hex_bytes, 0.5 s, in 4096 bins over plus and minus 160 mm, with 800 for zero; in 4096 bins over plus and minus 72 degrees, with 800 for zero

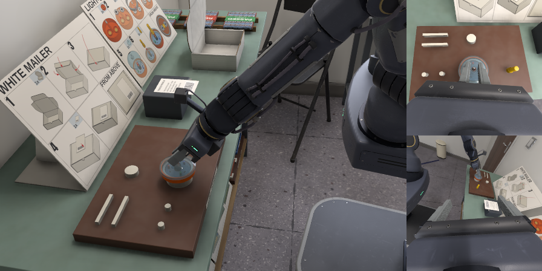R 148 352 1141, -34 43 -83, -90 -40 16, 110. L -88 578 688, -62 76 21, 33 0 94, 17. Base. Camera 670, -3 61 80, 100 5 0

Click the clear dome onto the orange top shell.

8008008008008008000007F68067FC7EB7E87FFB60800800800
